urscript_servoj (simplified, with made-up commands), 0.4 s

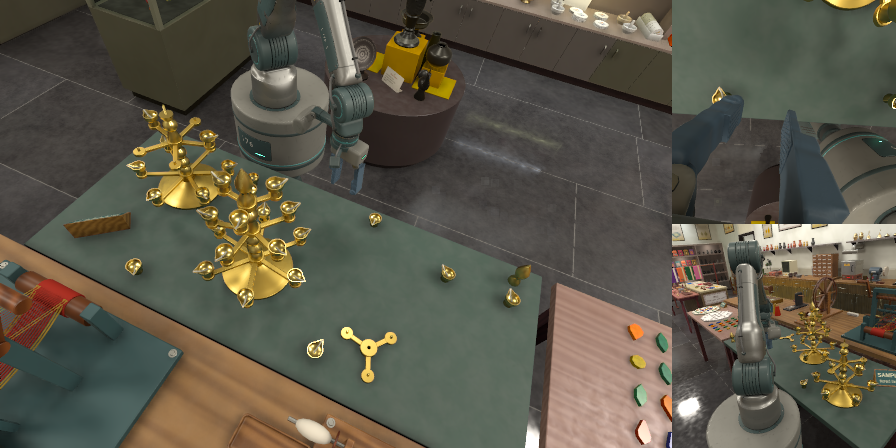R joints -60 21 116 -1 45 -116, 262 399 150, 0 -4 -100, -5 -100 4, 50. Torso joints 158. Base. Camera 874 710 878, -53 -26 -81, -54 84 9
servoj([-1.0557, 0.3733, 2.0227, -0.0259, 0.7781, -2.0198])
rq_move(113)
set_torso([0.158])
set_base([0.000, 0.000, 0.0000])

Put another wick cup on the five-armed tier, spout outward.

servoj([-1.1825, 0.6092, 1.8456, -0.0136, 0.7125, -2.0684])
